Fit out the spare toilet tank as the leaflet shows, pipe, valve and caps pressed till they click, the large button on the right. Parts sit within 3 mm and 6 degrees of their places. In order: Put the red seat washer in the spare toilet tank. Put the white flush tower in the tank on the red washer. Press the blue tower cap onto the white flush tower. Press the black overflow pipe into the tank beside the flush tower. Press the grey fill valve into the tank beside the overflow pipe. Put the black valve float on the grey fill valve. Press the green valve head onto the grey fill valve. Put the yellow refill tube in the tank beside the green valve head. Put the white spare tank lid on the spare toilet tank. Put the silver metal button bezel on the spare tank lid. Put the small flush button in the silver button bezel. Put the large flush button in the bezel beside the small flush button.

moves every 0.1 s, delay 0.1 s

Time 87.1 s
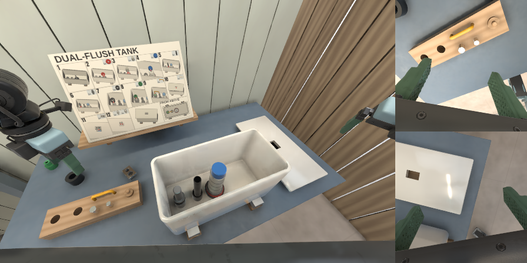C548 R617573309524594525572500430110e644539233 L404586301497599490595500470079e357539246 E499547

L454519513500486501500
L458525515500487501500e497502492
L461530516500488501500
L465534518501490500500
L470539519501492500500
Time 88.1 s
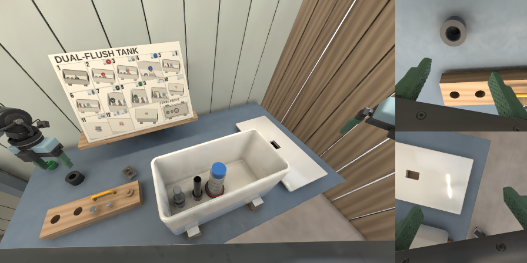C548 R617574309524594525572500430110e644539233 L366622320501599489600500507079e359548253 E499547

L492532508501498501500
L499521502
L501509500
hold
hold
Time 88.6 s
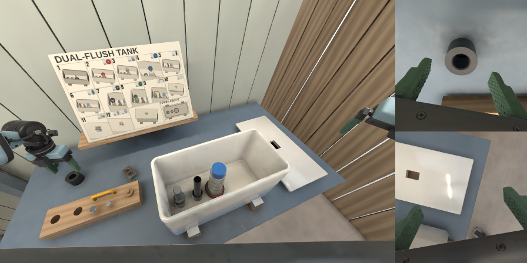C548 R617574309524594525572500430110e644539233 L362634323500599489600501510079e361551257 E499547

L501512499
L501523497e503505505
L501527496500500499500
L500525498
L500521498
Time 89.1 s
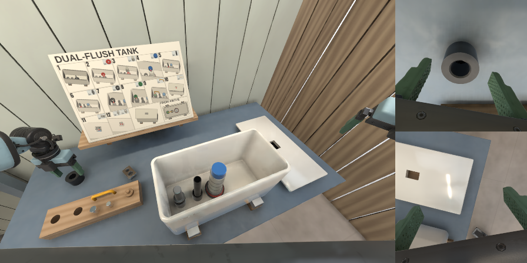C548 R617574309524594525572500430110e644539233 L363643322501599490600500509079e363555259 E499547

L500514498
L501507499
hold
hold
L500500500500500500460
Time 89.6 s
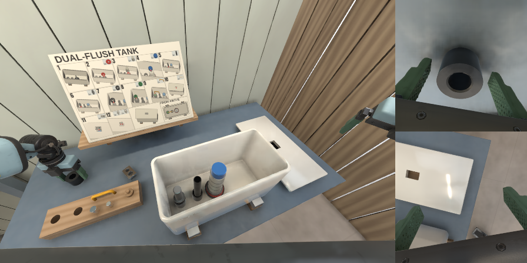C548 R617574309524594525572500430110e644539233 L363649321501599490600500509079e364556260 E499547

L499500500500500500460
L500500500500500500460
L500500500500500500460
L500500500500500500490
L500500500500500500490
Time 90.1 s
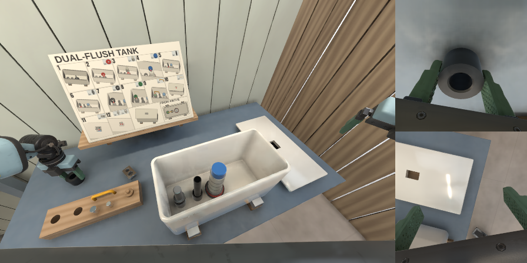C548 R617574309524594525572500430110e644539233 L363649321501599490600500509052e364556260 E499547

L500500500500500500490
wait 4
L501486500
L504472499500501500500
L513462492500503500500
L520460483500505500500
L525459479500506500500
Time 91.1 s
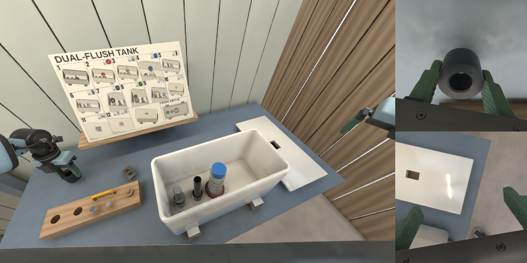C548 R617574309524594525572500430110e644539232 L365638320501600490600500507052e361552255 E499547

L527460478499506500500
L530460479499507500500
L532462480499509499500
L536465481499510499500
L539468483499511500500
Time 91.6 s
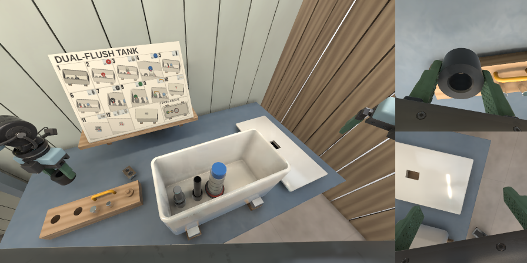C548 R617574309524594525572500430110e644539233 L380616308499600491600500494052e355546242 E499547

L542471485499513500500e501491505
L545474487499514500500
L547477490499515500500
L549481492499516499500
L550483494500516499500
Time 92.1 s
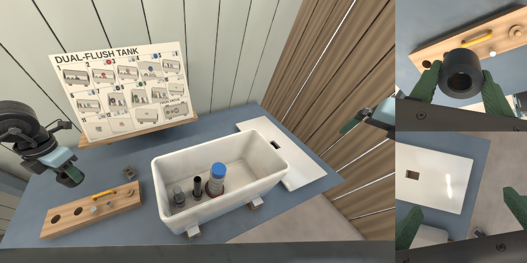C548 R617574309524594525572500430110e644539233 L406600300495599491594501467052e358541249 E499547

L550486495500517500500e517490537
L551487496499518500500e521489541
L551487496499517500500e525489542
L551487496500517499500e530487541
L551487496500517499500
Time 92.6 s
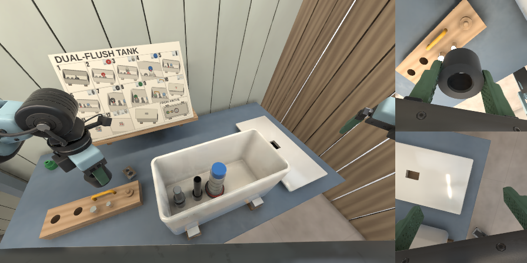C548 R617574309524594525572500430110e644539233 L434592297492599492579501438052e370535270 E499547

L551487497500517500500
L552488497500517500500
L552487497500518499500
L551487496500518499500e547487530
L550488496500517500500
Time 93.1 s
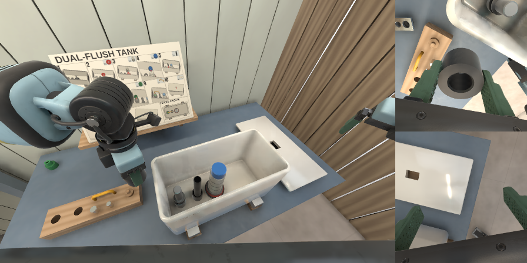C548 R617574309524594525572500430110e644539233 L463585294490599495554501416052e394529291 E499547

L547490497500515500500
L534502498500511500500
L518512499500506499500
L506511499
hold
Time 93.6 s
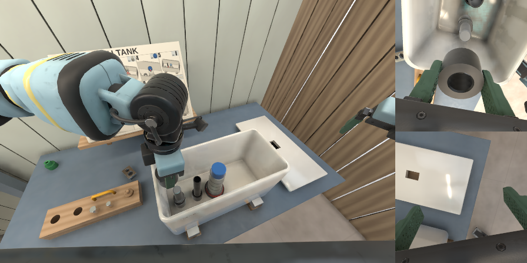C548 R617574309524594525572500430110e644539233 L481585293489599497535502406052e409528297 E499547

L500501500500500500500
hold
L500502500
L501512501
L503524502
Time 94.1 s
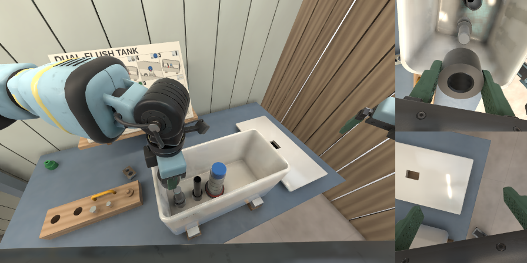C548 R617574309524594525572500430110e644539233 L481586293490599498535501406052e410529298 E499547

L504532502
L505534502500501500500e506516504
L504528501
L502521500
L501516500
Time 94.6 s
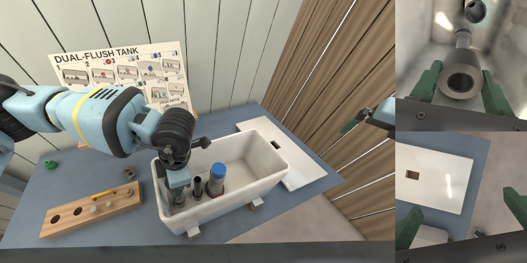C548 R617574309524594525572500430110e644539233 L483603294489599497534501406052e413539300 E499547

L500515500
L500515500
L500517500
L500524500
L500531500
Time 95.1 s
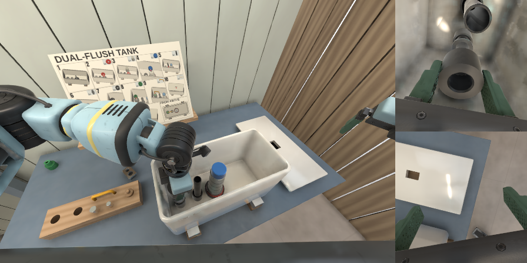C548 R617574309524594525572500430110e644539233 L483611294489599497534501406052e413543300 E499547

L500527500
L500519500
L500513500
L500510500
hold
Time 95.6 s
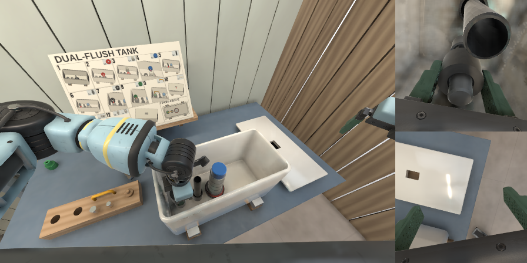C548 R617574309524594525572500430110e644539233 L483623294489599497534501406052e414551300 E499547

L500502500
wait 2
L499502500500500500515
hold
L500501500
hold
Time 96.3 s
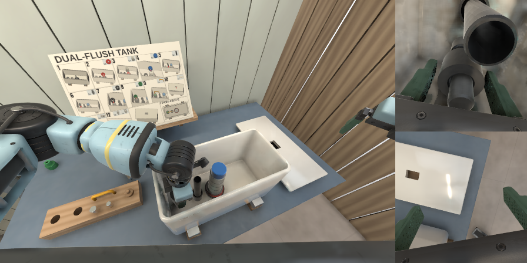C548 R617574309524594525572500430110e644539233 L483625294489599497534501406067e414552300 E499547

L500492500
L500480500
L500466501e497478500
L500455501e497470500
L498449501500499500500
